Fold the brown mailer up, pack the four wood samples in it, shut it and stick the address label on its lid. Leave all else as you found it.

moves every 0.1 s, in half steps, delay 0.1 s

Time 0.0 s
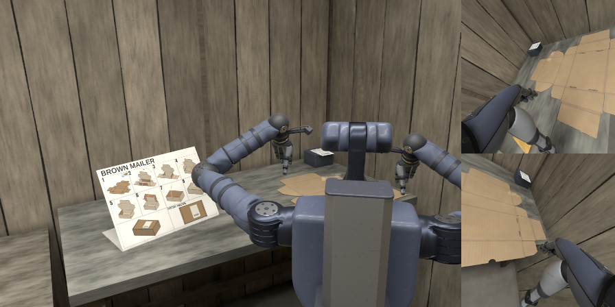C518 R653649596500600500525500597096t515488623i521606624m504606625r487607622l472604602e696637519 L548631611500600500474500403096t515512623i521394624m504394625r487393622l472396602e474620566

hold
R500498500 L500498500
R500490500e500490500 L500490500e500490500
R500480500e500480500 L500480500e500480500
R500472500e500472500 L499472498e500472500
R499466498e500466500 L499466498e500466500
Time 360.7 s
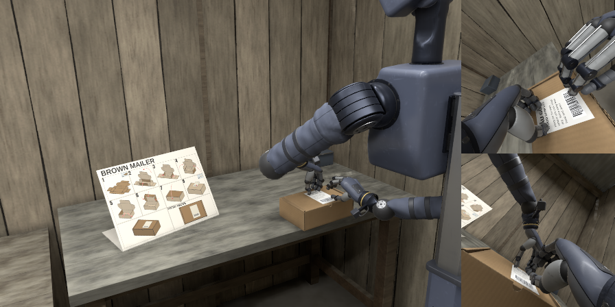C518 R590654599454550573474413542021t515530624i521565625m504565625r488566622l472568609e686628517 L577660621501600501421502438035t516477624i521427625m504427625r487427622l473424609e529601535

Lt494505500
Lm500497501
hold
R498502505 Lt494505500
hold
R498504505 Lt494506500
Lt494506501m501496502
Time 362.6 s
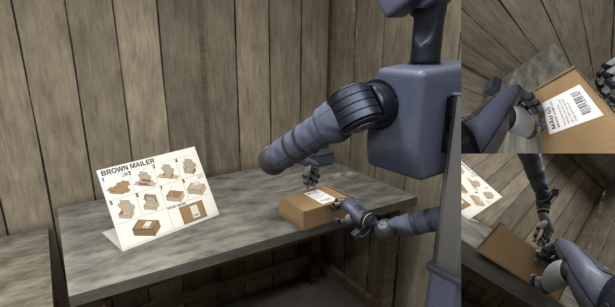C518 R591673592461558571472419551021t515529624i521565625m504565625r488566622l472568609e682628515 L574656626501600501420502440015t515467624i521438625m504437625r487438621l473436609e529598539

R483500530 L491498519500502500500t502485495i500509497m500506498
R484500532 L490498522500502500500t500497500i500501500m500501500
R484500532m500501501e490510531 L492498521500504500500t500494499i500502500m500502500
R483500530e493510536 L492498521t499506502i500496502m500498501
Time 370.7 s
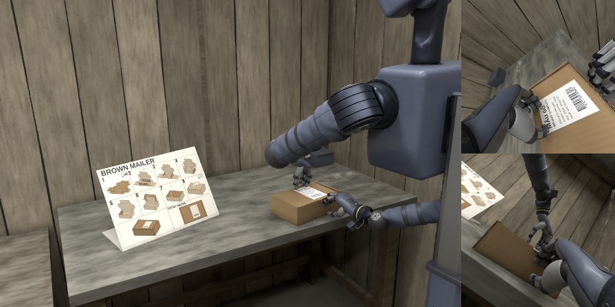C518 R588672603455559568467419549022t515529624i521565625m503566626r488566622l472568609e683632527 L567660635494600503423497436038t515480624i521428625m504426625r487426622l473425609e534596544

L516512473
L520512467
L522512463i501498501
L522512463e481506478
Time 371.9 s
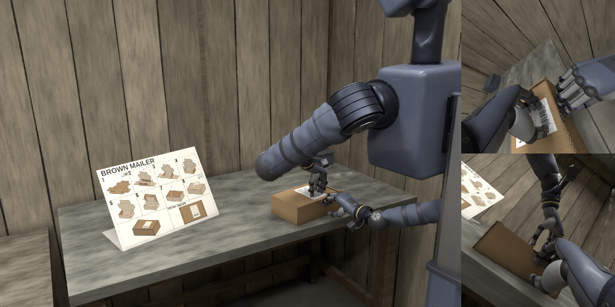C518 R588672603455558568467419549022t515529624i521565625m504565625r488566622l472568609e683631527 L580661616494600505424498435038t515480624i521427626m504426625r487426622l473425609e525602531

Rm499500499
L501512493i500498500
hold
R504500498m500500501 L502510495
R516494488 L500494496
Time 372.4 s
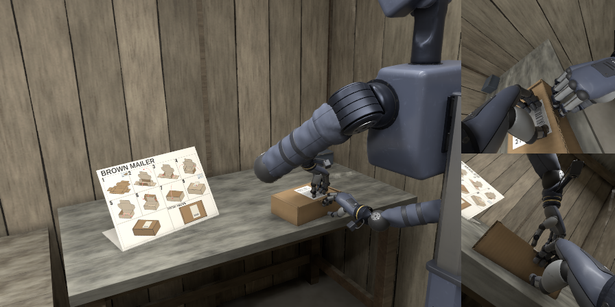C518 R588672603455558568467419549022t515529624i521565625m503565625r488566622l472568609e683631527 L580661614494600504424498435039t515480624i521426625m504426625r487426622l473425609e525602530

R532488478 L500478496i501499501
R540488472 L501462497i500501500
R544484475t500496500i500504500m500504500r500504500l500504500 L497458493t500504500i500497500m500496501r500495500l500495500
R556470496t500487500i500513500m500513500r500513500l500512500 L476454472499500498500t500511500i500490499m500489500r500489500l500491500
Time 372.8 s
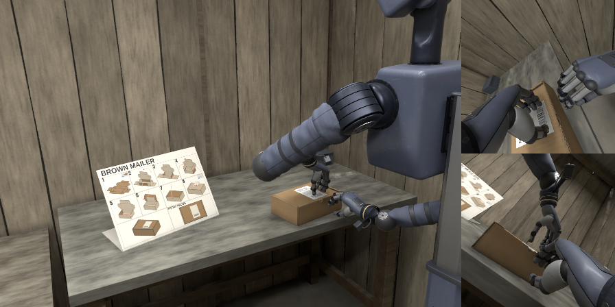C518 R595670598455559568467419549022t515528624i521565625m504565626r488566622l472568609e692628522 L580655614493600503424497436039t515480624i521426626m504426625r487426622l473424609e522600531

R568456519501498502500t500487500i500513500m500513500r500513500l501512500 L454448449498500496500
R575450529l500509500 L442446437497500495500l500495500
R578448530t500496500e571468505 L444446436497500495500l500497500
R578448530e570466507 L445448435497500495500
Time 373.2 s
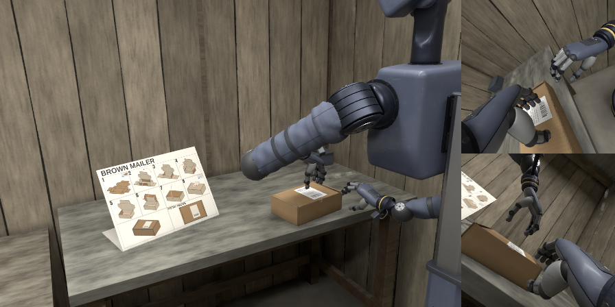C518 R610660602454558567467419548048t515515624i521579625m504579626r487579622l472582610e707622521 L570644602496600503424499436060t515490624i522416625m504416625r487416622l473415609e510595518

R573452528503500501500 L444448436497500495500
R543472515 L444448436497500495500e452460430
R513492505 L446450441497500495500
L465470463
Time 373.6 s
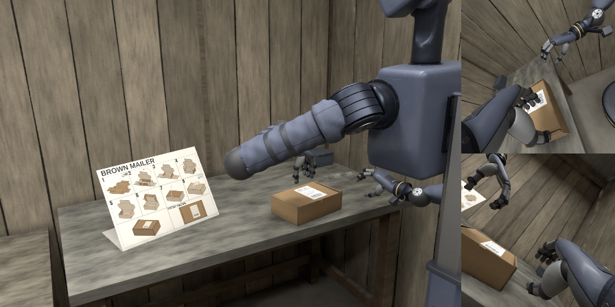C518 R622652607454557568468418547050t515514624i521579625m504579626r487580622l472582610e716617523 L558632588500600502424501435061t515491624i522415625m504415625r487415622l473413609e500587502

hold
hold
L504500503
R500500500
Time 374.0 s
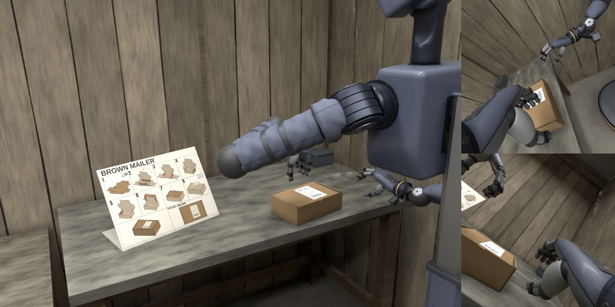C518 R622652607454557568468418547050t515514624i521579625m504579626r487580622l472582610e716617523 L556629585501600501424501435061t515491624i522415625m504415625r487415622l473413609e499586501

hold
L496500497
R499498498
hold
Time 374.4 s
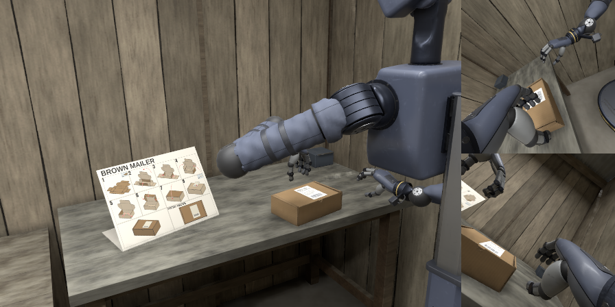C518 R622652607454557568468418547050t515514624i521579625m504579626r487580622l472582610e716617522 L555629585501600501424501435061t515491624i522415625m504415625r487415622l473413609e499586501

R500500500
hold
hold
hold
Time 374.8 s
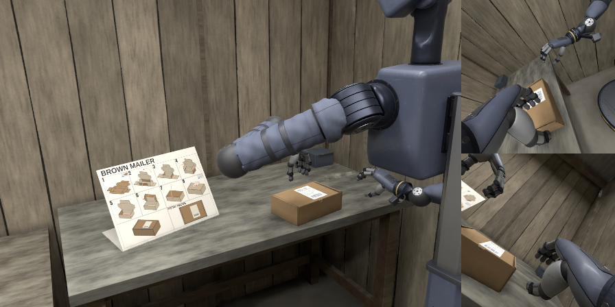C518 R622652607454557568468418547050t515514624i521579625m504579626r487580622l472582610e716617522 L555629585501600501424501435061t515491624i522415625m504415625r487415622l473413609e499586501

hold
hold
hold
hold
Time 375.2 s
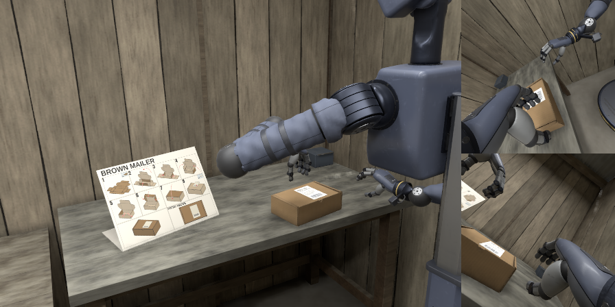C518 R622652607454557568468418547050t515514624i521579625m504579626r487580622l472582610e716617522 L555629585501600501424501435061t515491624i522415625m504415625r487415622l473413609e499586501

hold
hold
hold
hold
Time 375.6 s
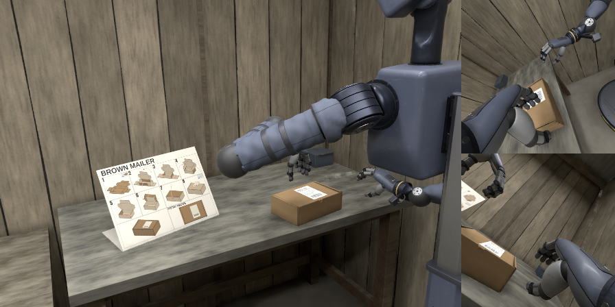C518 R622652607454557568468418547050t515514624i521579625m504579626r487580622l472582610e716617522 L555629585501600501424501435061t515491624i522415625m504415625r487415622l473413609e499586501

done
